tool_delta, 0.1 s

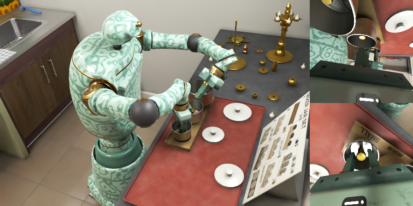R 31 981 1008, 0 100 -1, -33 1 94, 36. L 116 910 1134, -63 72 -30, 43 0 -90, 0. Base. Camera 1061, -6 63 77, 100 9 0

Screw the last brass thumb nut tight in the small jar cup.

R499500500500501444500 L500500500
